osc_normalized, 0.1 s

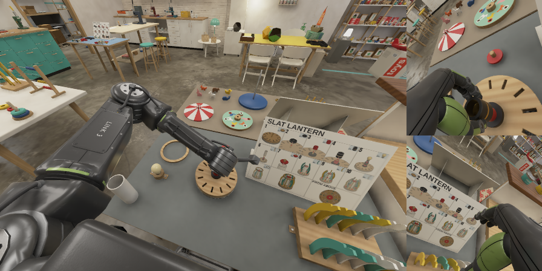R 350 -341 1196, 1 0 -100, 97 -25 1, 96, tips 15 -12 123, 21 106 124, 4 106 125, -13 107 122, -28 104 102. L 414 57 909, 0 1 -100, -94 -34 -1, 30, tips 14 -20 124, 24 -64 125, 7 -66 125, -10 -40 61, -21 -40 55. Base. Head 17 46. Camera 99 22 1415, 67 21 -72, 30 -96 0

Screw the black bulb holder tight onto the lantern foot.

[0.000, 0.000, 0.000, 0.000, 0.000, 0.000, -1.00, 0.000, 0.000, 0.000, 0.000, 0.000, 0.000, 0.000, 0.000, 0.000, 0.000, 0.000, 0.000, 0.000, 0.000, 0.000, 0.000, -0.003, 0.000, 0.003, 0.000, -0.328, 0.69, -0.002, -0.006, 0.003, 0.000, 0.000, 0.000, 0.000, 0.000, 0.000, 0.000, -0.003, -0.009, -0.001, -0.003, -0.006, 0.000, 0.000, 0.000, 0.000, 0.000]
